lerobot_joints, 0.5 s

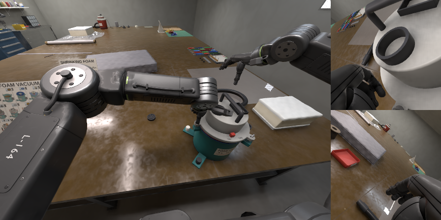R joints 139 74 -120 105 89 -54 21, 547 -347 353, 25 6 -97, 95 20 26, 81, tips 13 -10 103, 18 89 104, 3 90 105, -11 90 102, -24 88 86. L joints 106 -7 -96 91 73 -72 73, 432 -198 218, -4 5 -100, -87 50 6, 17, tips 14 -18 90, 14 -60 92, 5 -36 62, -9 -34 55, -18 -33 50. Torso joints 753. Base. Head -8 43. Camera 136 -15 568, 72 -10 -68, -14 -99 0
{"right_j1.pos": 138.9, "right_j2.pos": 74.4, "right_j3.pos": -120.0, "right_j4.pos": 105.3, "right_j5.pos": 89.3, "right_j6.pos": -54.1, "right_j7.pos": 21.1, "right_grip.pos": 100, "right_thumb_x.pos": 12.6, "right_thumb_y.pos": -10.3, "right_thumb_z.pos": 103.3, "right_index_x.pos": 17.7, "right_index_y.pos": 89.0, "right_index_z.pos": 104.3, "right_middle_x.pos": 3.3, "right_middle_y.pos": 89.5, "right_middle_z.pos": 105.2, "right_ring_x.pos": -10.5, "right_ring_y.pos": 89.9, "right_ring_z.pos": 102.2, "right_little_x.pos": -23.7, "right_little_y.pos": 87.9, "right_little_z.pos": 85.7, "left_j1.pos": 105.7, "left_j2.pos": -6.7, "left_j3.pos": -95.5, "left_j4.pos": 91.1, "left_j5.pos": 72.9, "left_j6.pos": -71.8, "left_j7.pos": 73.2, "left_grip.pos": 21, "left_thumb_x.pos": 14.4, "left_thumb_y.pos": -18.4, "left_thumb_z.pos": 90.2, "left_index_x.pos": 14.3, "left_index_y.pos": -60.2, "left_index_z.pos": 91.8, "left_middle_x.pos": 4.8, "left_middle_y.pos": -36.4, "left_middle_z.pos": 62.1, "left_ring_x.pos": -8.8, "left_ring_y.pos": -34.0, "left_ring_z.pos": 55.4, "left_little_x.pos": -18.3, "left_little_y.pos": -33.3, "left_little_z.pos": 49.6, "t1.pos": 752.7, "forward.pos": 0.0, "left.pos": 0.0, "turn_left.pos": 0.0, "pan.pos": -7.9, "tilt.pos": 43.0}

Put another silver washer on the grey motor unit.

{"right_j1.pos": 138.9, "right_j2.pos": 74.4, "right_j3.pos": -120.0, "right_j4.pos": 105.3, "right_j5.pos": 89.3, "right_j6.pos": -54.1, "right_j7.pos": 21.1, "right_grip.pos": 100, "right_thumb_x.pos": 12.5, "right_thumb_y.pos": -10.3, "right_thumb_z.pos": 103.3, "right_index_x.pos": 17.8, "right_index_y.pos": 89.0, "right_index_z.pos": 104.3, "right_middle_x.pos": 3.3, "right_middle_y.pos": 89.5, "right_middle_z.pos": 105.3, "right_ring_x.pos": -10.6, "right_ring_y.pos": 89.9, "right_ring_z.pos": 102.2, "right_little_x.pos": -23.7, "right_little_y.pos": 87.8, "right_little_z.pos": 85.8, "left_j1.pos": 106.9, "left_j2.pos": -5.0, "left_j3.pos": -94.6, "left_j4.pos": 94.1, "left_j5.pos": 70.1, "left_j6.pos": -71.1, "left_j7.pos": 76.0, "left_grip.pos": 21, "left_thumb_x.pos": 14.3, "left_thumb_y.pos": -18.2, "left_thumb_z.pos": 90.2, "left_index_x.pos": 14.3, "left_index_y.pos": -60.3, "left_index_z.pos": 91.8, "left_middle_x.pos": 4.8, "left_middle_y.pos": -36.4, "left_middle_z.pos": 62.2, "left_ring_x.pos": -8.8, "left_ring_y.pos": -33.9, "left_ring_z.pos": 55.3, "left_little_x.pos": -18.2, "left_little_y.pos": -33.1, "left_little_z.pos": 49.8, "t1.pos": 752.7, "forward.pos": -0.1, "left.pos": 0.1, "turn_left.pos": 0.0, "pan.pos": -7.8, "tilt.pos": 43.0}
